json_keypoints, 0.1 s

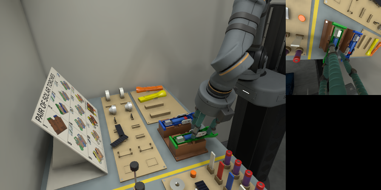R 436 194 888, -1 -34 -94, 86 -49 16, 54. Base. Camera 768 640 1324, -25 -84 -48, -95 31 -6
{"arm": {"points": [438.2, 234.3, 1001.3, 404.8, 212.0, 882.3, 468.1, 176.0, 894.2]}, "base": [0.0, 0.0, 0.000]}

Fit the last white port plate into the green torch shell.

{"arm": {"points": [438.7, 236.1, 1000.0, 407.2, 211.3, 881.7, 466.5, 178.4, 892.8]}}
